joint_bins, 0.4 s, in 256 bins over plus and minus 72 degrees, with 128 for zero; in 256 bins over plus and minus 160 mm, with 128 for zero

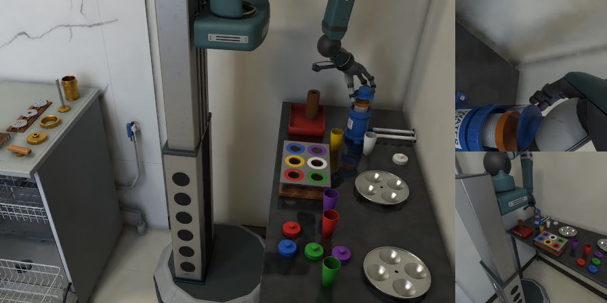R joints -21 63 125 -53 -43, 486 151 1023, 39 -29 -87, 59 81 0, 93, tips 15 -7 125, 21 101 126, 4 101 125. Torso joints 964. Camera 242 -1271 1766, -13 80 -58, 99 16 0

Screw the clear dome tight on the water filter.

127 118 113 187 119 244 128 129 128 128 127 128 128 128 128 128
